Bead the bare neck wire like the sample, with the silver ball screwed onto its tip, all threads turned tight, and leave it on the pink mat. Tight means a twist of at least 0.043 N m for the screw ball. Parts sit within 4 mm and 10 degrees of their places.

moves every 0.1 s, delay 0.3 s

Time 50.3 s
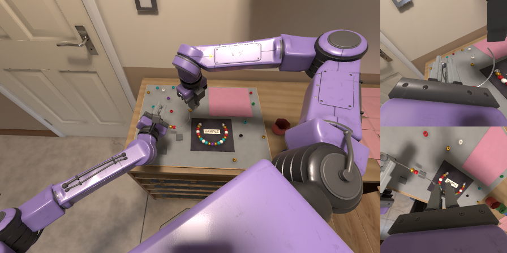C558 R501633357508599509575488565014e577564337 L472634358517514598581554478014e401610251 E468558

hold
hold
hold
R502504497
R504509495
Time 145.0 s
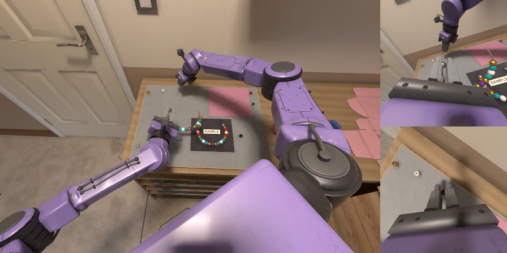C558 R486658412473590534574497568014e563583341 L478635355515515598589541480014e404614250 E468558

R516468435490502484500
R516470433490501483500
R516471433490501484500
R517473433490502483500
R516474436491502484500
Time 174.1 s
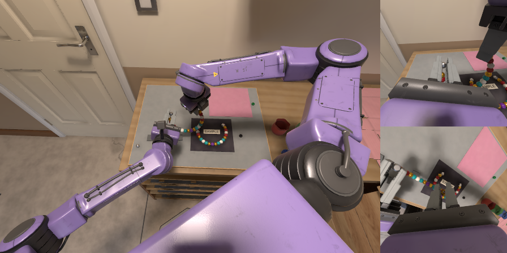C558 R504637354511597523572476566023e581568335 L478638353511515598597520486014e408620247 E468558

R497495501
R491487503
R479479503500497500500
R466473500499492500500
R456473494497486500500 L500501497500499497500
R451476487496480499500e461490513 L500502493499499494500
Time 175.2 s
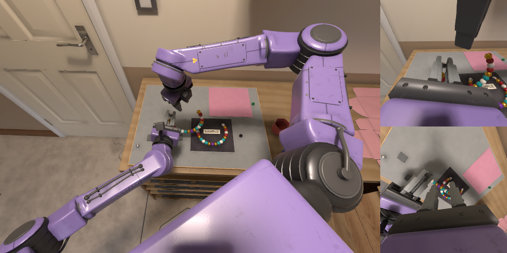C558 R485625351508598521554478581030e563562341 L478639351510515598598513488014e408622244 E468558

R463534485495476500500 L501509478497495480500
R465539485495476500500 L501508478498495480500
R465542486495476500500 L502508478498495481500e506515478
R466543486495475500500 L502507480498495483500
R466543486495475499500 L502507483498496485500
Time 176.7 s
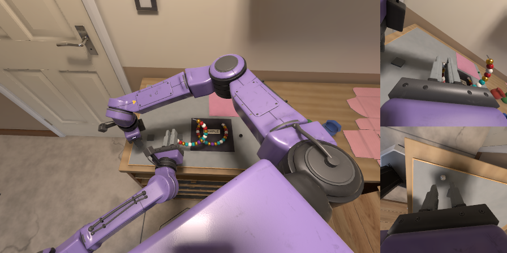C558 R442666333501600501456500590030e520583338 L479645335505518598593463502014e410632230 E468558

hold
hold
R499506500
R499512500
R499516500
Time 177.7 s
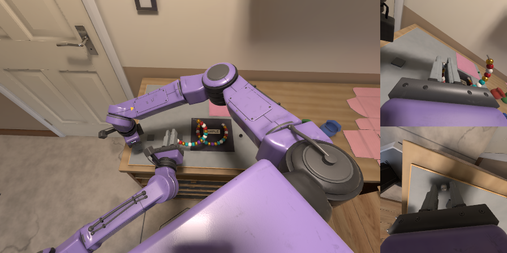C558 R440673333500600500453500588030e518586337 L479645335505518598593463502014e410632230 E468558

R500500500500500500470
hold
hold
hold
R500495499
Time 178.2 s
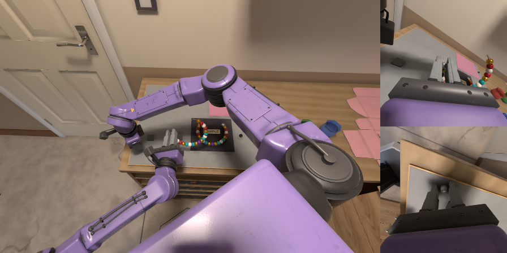C558 R440673333500600500453500588014e518587337 L479645335505518598593463502014e410632230 E468558

R500486499
R506474502499500499500
R515464505498500497500e515481509
R526458509496499494500e522477511
R536455511494499492500
R542456514493499491500
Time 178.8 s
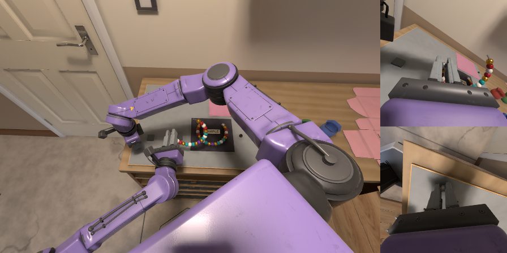C558 R441668333500600500453500588014e520583338 L479645335505518598593463502014e410632230 E468558

R546457514492499490500
R549459515492499490500
R551460516491499489500
R553464517491499489500 L500498502500501502500
R555467518491499489500 L500497505500502505500
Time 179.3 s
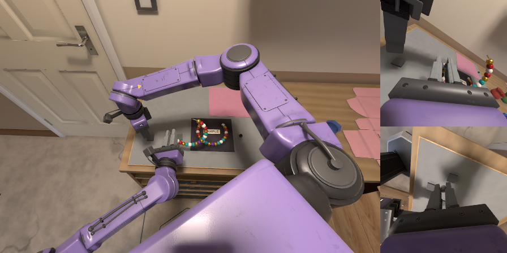C558 R456651338511599492453512587014e533572343 L479646335505518598593463502014e410632230 E468558

R558473519492499489500 L500494509501503509500
R560478519492499489500 L500493512501504513500
R560485520492499489500 L499490515501505515500
R559490520492499489500 L499490516501506517500
R553494518492499490500 L499489518501507519500
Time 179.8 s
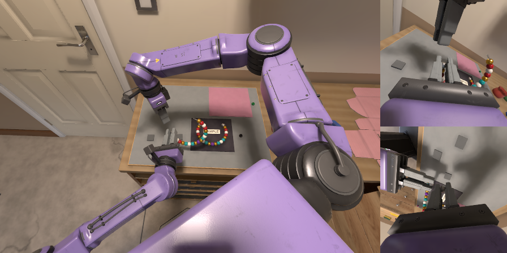C558 R478637345525595481454529584014e546562343 L479645337506518598595470500014e409630233 E468558

R544497515494499492500 L499489519501507520500
R531499510496499494500 L498488519502507521500
L498488519502507521500
R507499502 L499488519502507520500e495482519
L499489519501506520500e496481519
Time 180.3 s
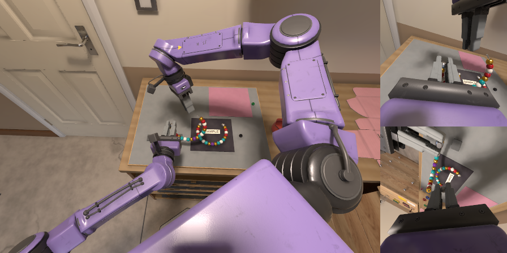C558 R500633353537589472458543580014e555558342 L479640344510519598599496491014e406624241 E468558

L499489518501506519500e497481518
R500500500 L499490517501506518500
L499491515501506516500
L499492513501505514500
L499494509501503510500
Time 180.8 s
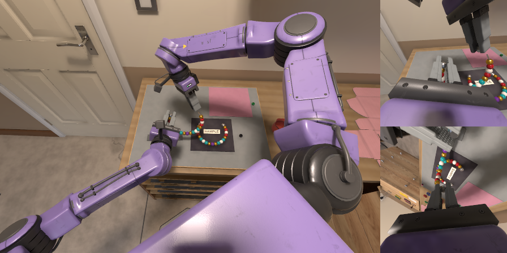C558 R503633354539587471458545579014e556558342 L478636352513520597595525482014e405616249 E468558

L499496505500502506500
L500498502
hold
hold
hold
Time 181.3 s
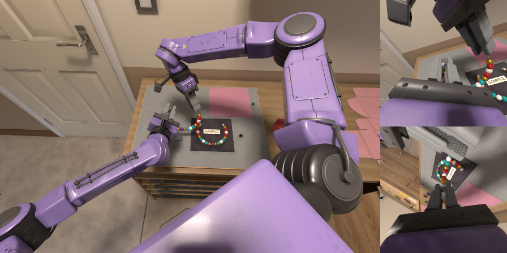C558 R503633354539587471458545579014e556558342 L478633356515522596589540477014e404611253 E468558

R502503499
R503506498
R504508497
R504508497
R503507497
R502505498
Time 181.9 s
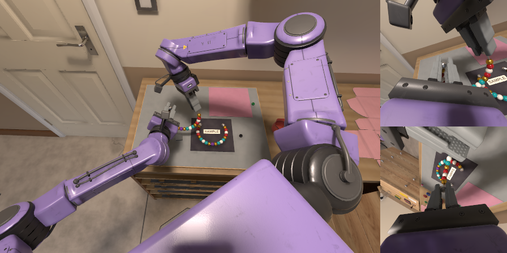C558 R503635353539587471458545579014e557559342 L478633357515522596588541477014e404610253 E468558

R501503498
R501501499501503499500
R501501499509519494500
R501500500517538487500e503509501
R500500500523553482500
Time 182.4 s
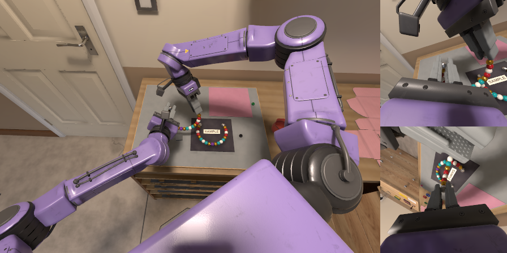C558 R504637353539588471458545579014e557560342 L478633356515522596588541476014e404610253 E468558

R500500500526559480500
R500501500527560480500
R500500499527560480500
R500500499527561480500
R501500499527561480500
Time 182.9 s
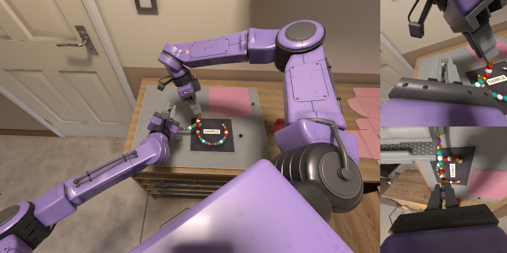C558 R504637353539587471519523595014e559563342 L478633357515522596588541476014e404610253 E468558

R501500500527561479500
R501500500527561479500
R500500500527561479500
R500500500527561479500
R500500499527561479500
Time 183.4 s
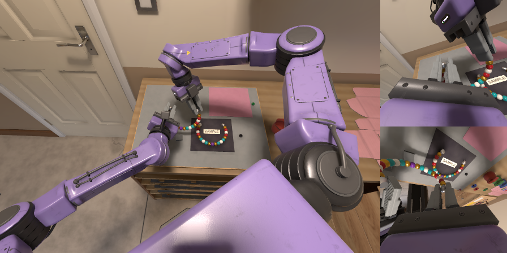C558 R505637353538588471586478546014e560566342 L478633357515522596588541477014e404610253 E468558

R501500499527561479500
R501500499526561479500e503512500
R501500500526561480500
R500500500526561480500
R500500500527561479500
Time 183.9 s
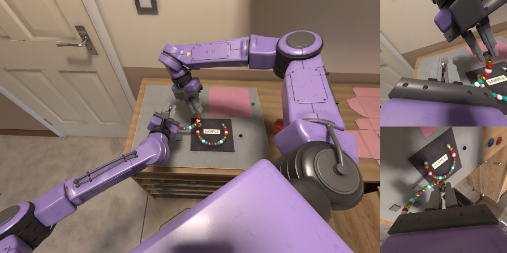C558 R504637353538588471575452454014e561569342 L478633356516522596588540476014e404610253 E468558

R500500499527561479500
R500500499527561479500
R500500499526561480500
R501500500525558481500
R501500500518542486500
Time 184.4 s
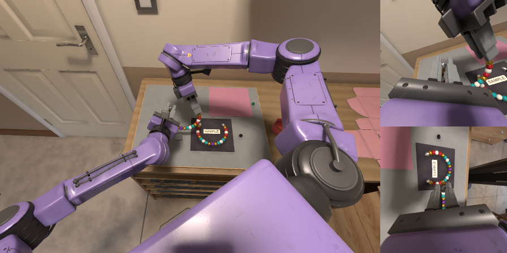C558 R504637353539588471496471405014e562573342 L478633356516522596588541476014e404610253 E468558

R501500500510523492500
hold
hold
hold
hold
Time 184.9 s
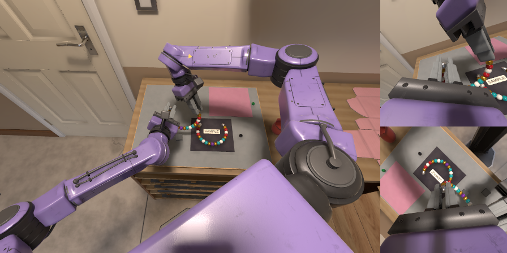C558 R505637353538588471436502423014e562575342 L478633356516522596588540476014e404610253 E468558

R500500499500500500510
R500500499500500500507
hold
R500500500
R500500500495489503500
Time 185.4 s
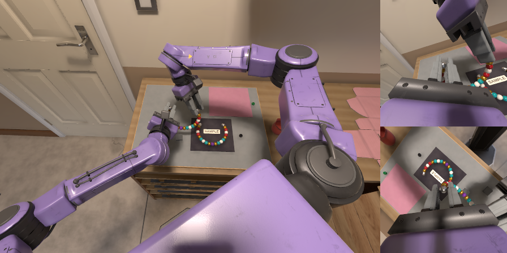C558 R505637353538588471436502423024e562576342 L478633357515522596588541477014e404610253 E468558

R500500500487471509500
R500500500480453515500
R500499500475443519500
R500500500474440520500
R500499499473439520500
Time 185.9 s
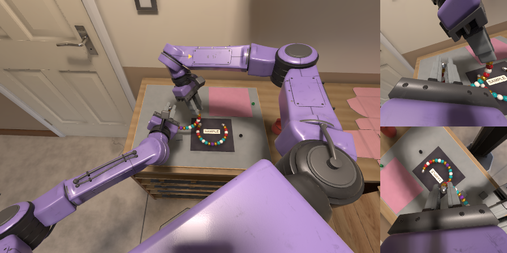C558 R505637353539587471457489410021e562574342 L478633357515522596588541477014e404610253 E468558

R500500499473439520500
R500500499473439520500e499493500
R500500500473439520500
R500499500473439521500
R500499500473439521500
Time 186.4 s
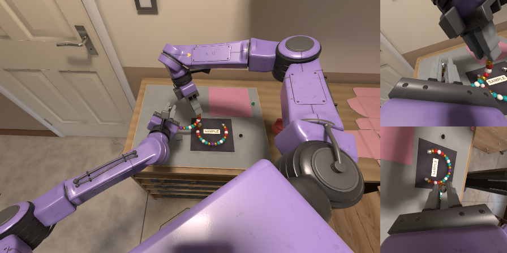C558 R505637352539587471545454423021e561570342 L478633357515522596588541477014e404610253 E468558

R500500500473439521500
R500500500473439520500
R499500500474439520500
R500499500474439520500
R500499500473439521500
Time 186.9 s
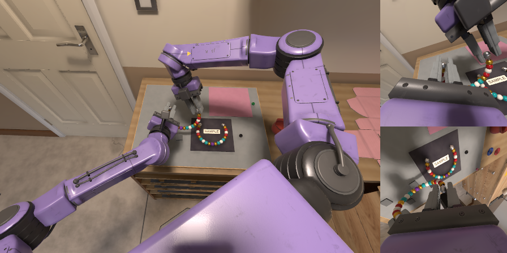C558 R505637353539587471592461506021e560566342 L478633357515522596588541477014e404610253 E468558

R500499500473439520500
R500500500473439520500e498496500
R500500499473439520500
R500500500473439521500
R500500500473439521500
